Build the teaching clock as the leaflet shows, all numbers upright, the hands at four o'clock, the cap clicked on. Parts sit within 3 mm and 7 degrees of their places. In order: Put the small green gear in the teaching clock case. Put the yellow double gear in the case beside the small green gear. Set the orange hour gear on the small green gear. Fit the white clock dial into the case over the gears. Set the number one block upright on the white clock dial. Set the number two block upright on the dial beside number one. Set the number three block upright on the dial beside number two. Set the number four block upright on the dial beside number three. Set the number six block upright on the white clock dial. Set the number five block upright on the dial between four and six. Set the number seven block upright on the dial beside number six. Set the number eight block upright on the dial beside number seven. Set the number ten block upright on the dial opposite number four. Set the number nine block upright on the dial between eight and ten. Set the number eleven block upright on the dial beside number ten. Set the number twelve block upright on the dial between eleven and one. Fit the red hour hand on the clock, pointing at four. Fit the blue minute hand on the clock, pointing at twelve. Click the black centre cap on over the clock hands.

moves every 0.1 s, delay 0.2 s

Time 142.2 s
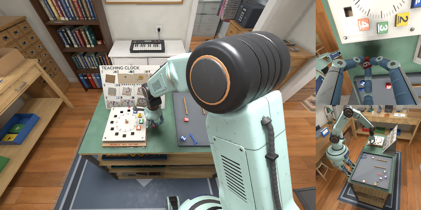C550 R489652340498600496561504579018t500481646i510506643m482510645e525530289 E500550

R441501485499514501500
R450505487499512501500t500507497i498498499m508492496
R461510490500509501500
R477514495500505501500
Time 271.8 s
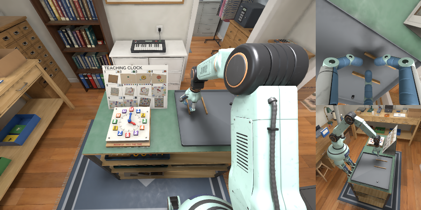C550 R550655376501600503497497600030t500477632i520511633m481511633e552539305 E500550

R561500516
R562500516501500498500
R561500515
R561500515
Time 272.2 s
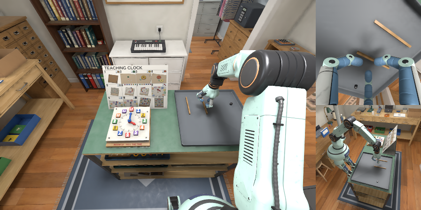C550 R580655384501600504496496600030t500477632i520511633m481511633e565545309 E500550

R561500515501500499500
R560501515
R561501515501500499500
R557505514
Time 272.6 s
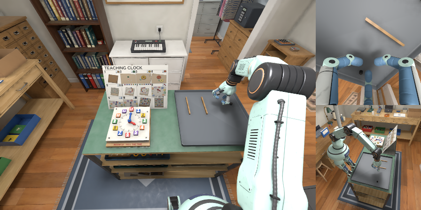C550 R607655391502600505496495600030t500477632i520511633m481511633e578556313 E500550

R542516511501499499500
R526525507
R512522504
R503515502
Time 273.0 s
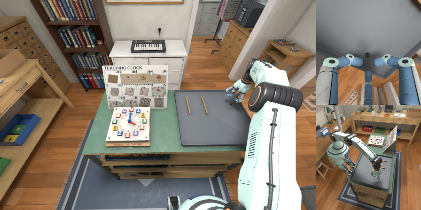C550 R631658397502600505495495600030t500477632i520511633m481511633e591577317 E500550

R500507501
hold
hold
hold
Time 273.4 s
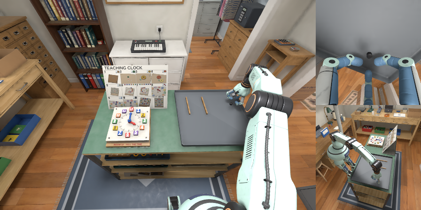C550 R634665398503600506495494600030t500477632i520511633m481511633e593585318 E500550

R499505503502500499500
R499512505504500498500
R500520504
R500524502
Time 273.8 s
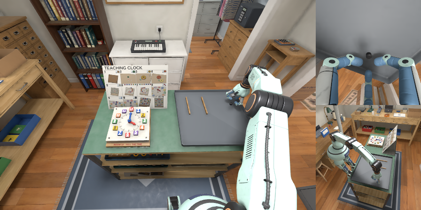C550 R634667398504600508495492600030t500477632i520511633m481511633e593584318 E500550

R500522501
R500513500
R500506500
hold
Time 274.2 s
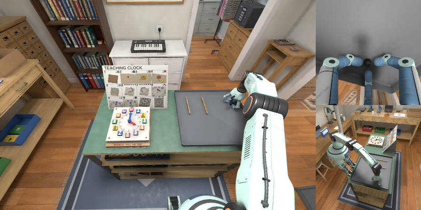C550 R634676399505599509495491599030t500477632i520511633m481511633e593588319 E500550

hold
Rt500506500i496498500m504497500
hold
Ri495497500m505497500
Rt500504500i495497500m505498500
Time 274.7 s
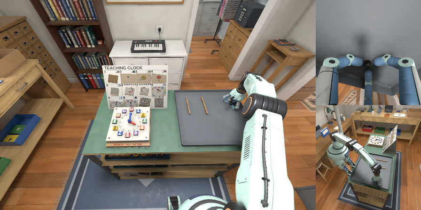C550 R634677399505599509495491599029t500477632i520511633m481511633e593589319 E500550

Rt500503500i496497500m505498500
Rt500503500i495497500m505497500
Rt500500499i498499498m502498498
Rt500504497i493496495m507496495
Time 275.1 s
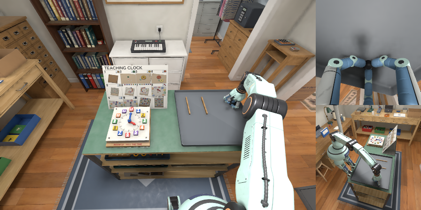C550 R634677399505599509495491599017t500484633i514508633m486508633e593589319 E500550

Rt500507494i489494491m511494490
Rt500509494i488493491m512493491
Ri489494492
hold
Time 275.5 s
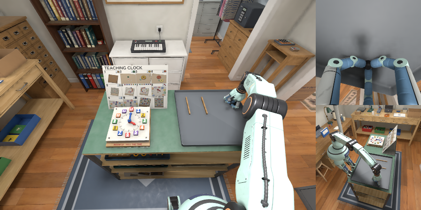C550 R634677399505599509495491599013t500485632i513507632m488507632e593589319 E500550

Rm510494493
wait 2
R500492500
R500482500
R500465499
R497453498
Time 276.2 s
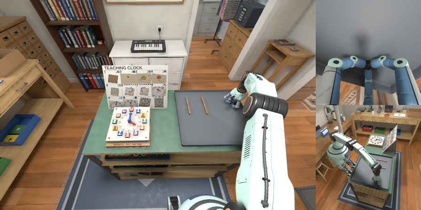C550 R634674399505599510495491599013t500485632i512507632m488507631e593588319 E500550

R484451495
R467456492
R453472488
R442487485499499501500
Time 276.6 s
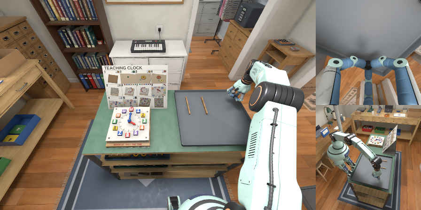C550 R629655398505599510495490599013t500485632i512507632m488507631e590574317 E500550

R438497484
R439499485
R438500484498499501500
R439500484
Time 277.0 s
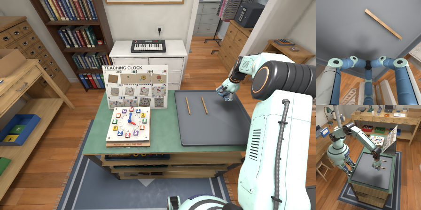C550 R608650392505599510494491599013t500485632i512507632m488507631e577552311 E500550

R438500485
R438500485499500501500
R439500484499499502500
R439500484
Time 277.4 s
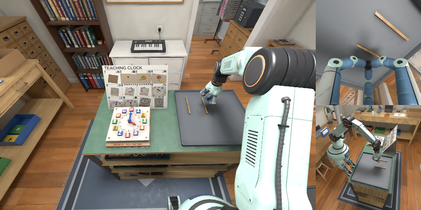C550 R577650384504600508493492599013t500485632i512507632m488507631e564542307 E500550

R439500484499499501500
R439500485
R438500485499499501500
R440500485i489493492m509493494
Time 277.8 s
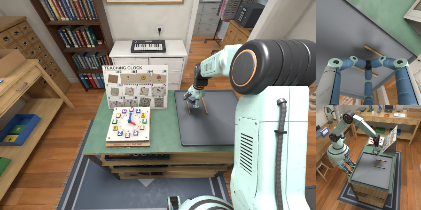C550 R550650377503600507492493599013t500485632i512507632m488507631e552536302 E500550

R440500484
R439500484499499501500
R439500485
R440500485499499502500
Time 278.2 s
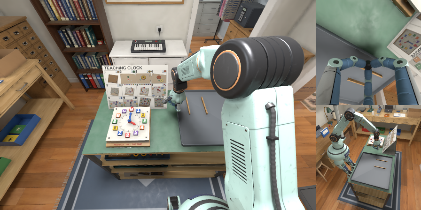C550 R523650370503600507491493599013t500485632i512507632m488506632e540533299 E500550

R440500485
R439500484
R439500484499499501500
R438499485
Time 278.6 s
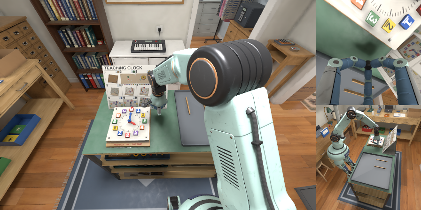C550 R497650363501600506490494599013t500485632i512507632m488506632e528534296 E500550

R440500485
R441501485
R449506487500499502500
R463511490
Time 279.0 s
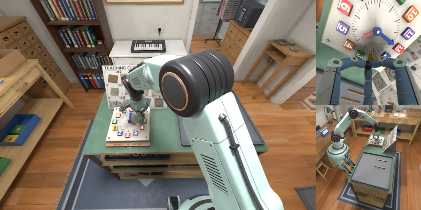C550 R473649356501600505489495599013t500485632i512507632m488506632e516539294 E500550

R479513494
R492513498
R499508500
hold
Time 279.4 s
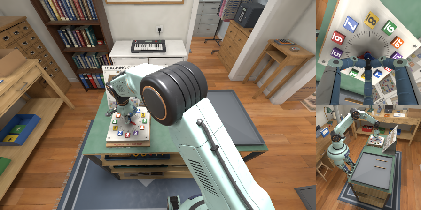C550 R456654352500600505488495599013t500485632i512507632m488506632e507544294 E500550

Ri490492492
hold
R500501500499500500500
R499502500499500499500
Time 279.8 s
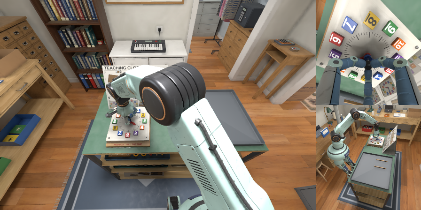C550 R456655352499600505488495599013t500485632i512507632m488506632e506545295 E500550

R499504500498500498500
R499504500
R501503500
R501502501
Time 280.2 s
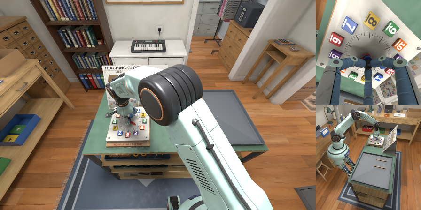C550 R456657352501600503488497599013t500485632i513506632m488506632e505547295 E500550

R501502501
R500503500
R500503500
R500504500
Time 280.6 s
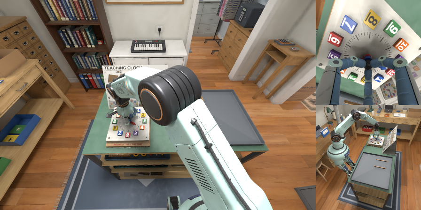C550 R456658352501600503488498599013t500485632i513506632m488506632e505548296 E500550

R500504500
R500504500
R500505500
R500506500
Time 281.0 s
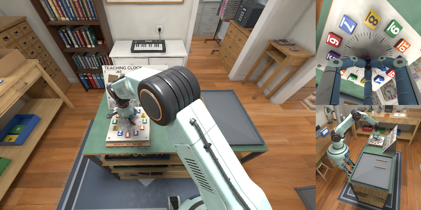C550 R456659352501600503488498599013t500485632i513506632m488506632e505548296 E500550

R500507500
R500509500
R500509500
hold
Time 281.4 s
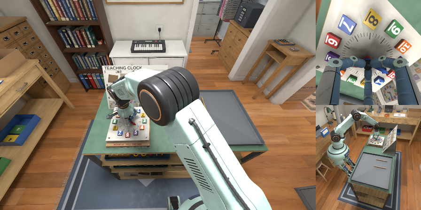C550 R456660352501600503488497599013t500485631i513506631m488506631e504549297 E500550

Ri490494494m509494495
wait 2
R500505500
R500502500
R500499500
R500497500
R500497500
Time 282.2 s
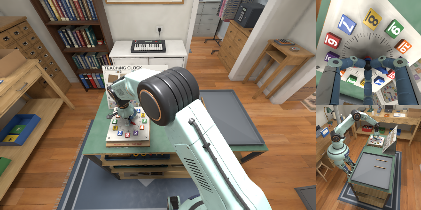C550 R456660352501600503488497599013t500485631i513506631m488506631e504549297 E500550

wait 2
R500499500
R500500500t500507495i492495494m507495495
Rt500502498i497498498m503498498
Rt500499500i501501500m499500500
Rt500497500i503502500m497502500
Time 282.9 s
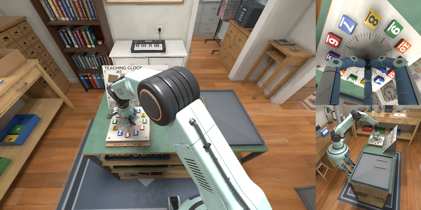C550 R456659352501600503488497599013t500485632i513506632m488506632e504548296 E500550

Rt500495500i504502500m496503500
Rt500494501i506504500m494504500
Rt500496500i504503500
Rt500499500m497502500
hold
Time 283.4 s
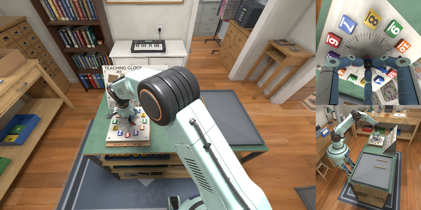C550 R456659352501600503488497599025t500478633i518509632m483510632e505548296 E500550

hold
R500492500t500495500i505503500m495503500
R502481499t500488504i515509509m485509509
R508470496t500484511i515509512m485509512
R517466491t500485512
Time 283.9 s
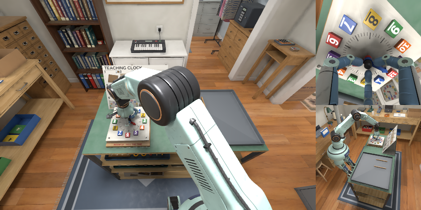C550 R456658352501600503488498599030t500477632i520511632m480511632e505548296 E500550

R532467485499500500500i507504506m493504506
R546472479
R553473476498500501500t500498501m498501501
R553474476t500499499
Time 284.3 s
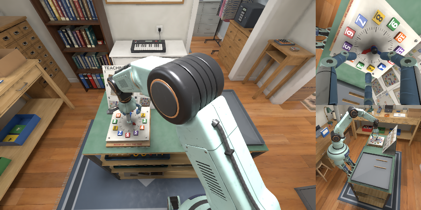C550 R464644348501600503488498599066t500459644i535520644m465520644e513536290 E500550

R546478479t500499500
R538482482498500499500
R526488488
R515493493
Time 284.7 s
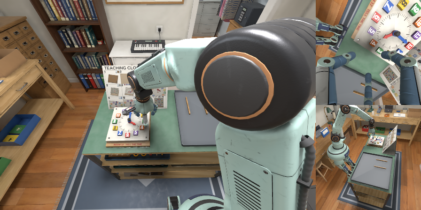C550 R485633338499600502488498599070t500458645i537521646m463521645e528522279 E500550

R507497497
hold
hold
R500500500
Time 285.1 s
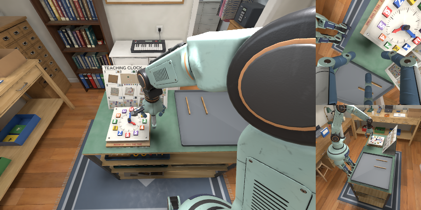C550 R493630334500600500488500599070t500457646i537521646m463521645e533518274 E500550

hold
hold
hold
hold
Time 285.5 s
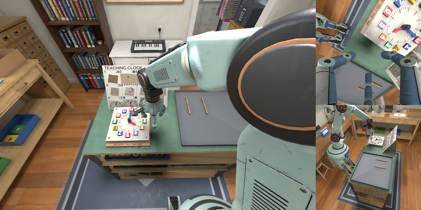C550 R494630334500600500488500599070t500457646i537521646m463521645e533518274 E500550

hold
hold
hold
hold
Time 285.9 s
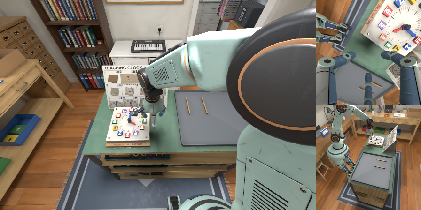C550 R494630334500600500488500599070t500457646i537521646m463521645e533518274 E500550

done
